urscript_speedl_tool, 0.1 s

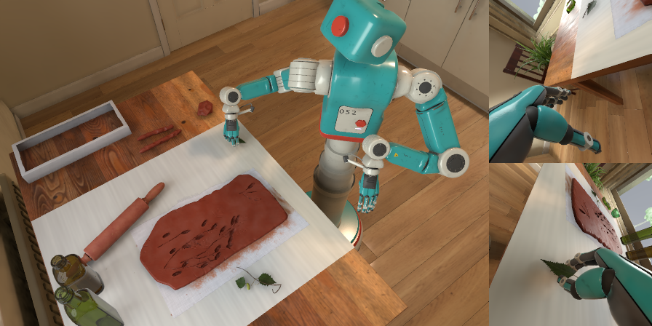R -86 950 792, 1 100 3, -2 3 -100, 4, tips 10 26 81, 15 39 82, 4 40 82, -6 27 41, -14 26 38. L 283 907 525, 0 100 0, 20 0 98, 63, tips 10 8 81, 14 -69 82, 3 -70 83, -8 -70 80, -19 -69 68. Camera 965, -5 80 59, 100 6 0

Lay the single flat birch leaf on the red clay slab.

speedl(in_tool([0.005, 0.000, -0.006, -0.03, -0.03, -0.38]), a=5) # right
rq_move(251) # right
set_thumb([0.000, 0.000, 0.000]) # right
set_index([0.000, 0.000, 0.000]) # right
set_middle([0.000, 0.000, 0.000]) # right
set_ring([0.000, 0.000, 0.000]) # right
set_little([0.000, 0.000, 0.000]) # right
speedl(in_tool([0.000, 0.000, 0.000, 0.00, 0.00, 0.00]), a=5) # left
rq_move(0) # left
set_thumb([0.000, 0.000, 0.000]) # left
set_index([0.000, 0.000, 0.000]) # left
set_middle([0.000, 0.000, 0.000]) # left
set_ring([0.000, 0.000, 0.000]) # left
set_little([0.000, 0.000, 0.000]) # left
